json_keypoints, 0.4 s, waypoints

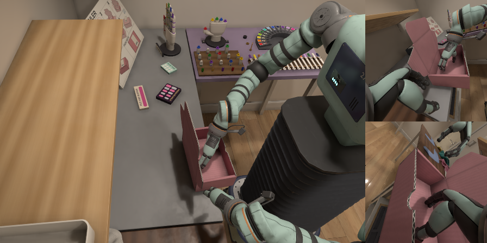R 447 -5 15, 15 -9 -98, 55 83 1, 63, tips 12 2 105, 17 77 105, 4 78 105. L 442 193 112, -24 -27 -93, -74 67 0, 40, tips 12 -13 105, 18 -66 105, 3 -66 105. Base. Camera 625 476 837, -11 -62 -77, -99 11 5
{"right": {"points": [428.9, 5.8, 132.9, 424.3, -39.4, 14.3, 470.1, 30.0, 15.3], "thumb": [11.7, 1.7, 104.5], "index": [16.6, 77.2, 105.3], "middle": [3.6, 77.6, 105.1]}, "left": {"points": [471.3, 224.8, 223.7, 419.9, 212.7, 111.7, 464.8, 172.6, 111.7], "thumb": [12.1, -13.2, 104.8], "index": [17.8, -65.9, 105.2], "middle": [3.2, -66.1, 105.5]}, "base": [0.0, 0.0, 0.000]}

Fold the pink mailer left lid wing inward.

{"right": {"points": [429.6, 4.5, 124.2, 424.3, -41.5, 6.0, 470.1, 27.9, 6.1], "thumb": [12.7, 2.1, 104.9], "index": [18.0, 77.0, 105.3], "middle": [3.7, 76.9, 105.1]}, "left": {"points": [501.6, 257.7, 212.2, 441.5, 217.0, 111.6, 495.8, 184.8, 112.0], "thumb": [12.7, -12.0, 104.8], "index": [17.8, -66.2, 105.2], "middle": [3.2, -67.1, 105.5]}}
